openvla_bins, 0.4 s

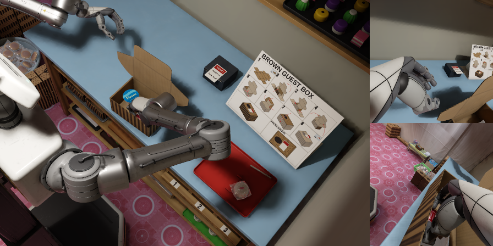R -197 -20 1586, -12 49 86, -79 -57 22, 20, tips 15 24 123, 17 73 124, 7 48 70, -11 46 62. L -277 -363 1521, 46 79 40, -67 61 -43, 27, tips 15 -29 134, 25 -72 135, 6 -73 135, -11 -73 131. Base. Camera 2213, 8 -50 -86

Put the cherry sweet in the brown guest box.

126 137 144 128 128 128 12 128 128 128 128 128 128 128 128 128 128 128 128 128 128 128 128 128 128 67 128 128 128 128 128 128 128 128 128 128 128 128 128 128 128
